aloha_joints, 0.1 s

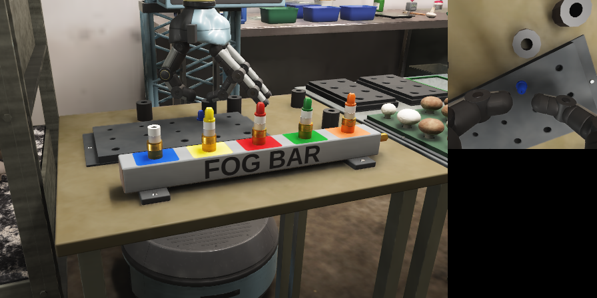R joints 27 39 16 122 -27 22 -52, 591 -120 57, 1 0 -100, 45 89 1, 20, tips 0 -23 158, 30 125 157, 0 21 160, -30 125 157. Torso joints 602. Camera 1384 -299 293, -89 25 -39, 27 96 0
[0.466, 0.682, 0.286, 2.122, -0.474, 0.389, -0.907, 0.13, 0.000, -0.023, 0.158, 0.030, 0.125, 0.157, 0.000, 0.021, 0.160, -0.030, 0.125, 0.157, 0.602]

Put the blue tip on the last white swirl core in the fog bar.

[0.463, 0.688, 0.283, 2.120, -0.475, 0.387, -0.906, 0.13, 0.000, -0.024, 0.158, 0.030, 0.125, 0.157, 0.000, 0.020, 0.160, -0.030, 0.125, 0.157, 0.602]
